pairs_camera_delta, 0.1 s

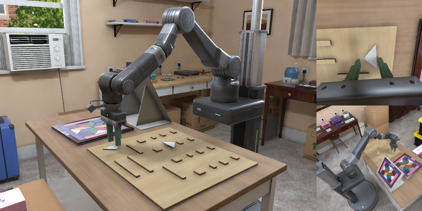R -169 134 1026, 0 97 25, -65 -19 73, 43. Base. Camera 428, 0 -97 -25

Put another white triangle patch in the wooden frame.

position x=+0 y=+0 z=+0 rotation rx=-0.1 ry=+0.0 rz=+0.0 | base forward=+0 left=+0 turn_left=+0.0
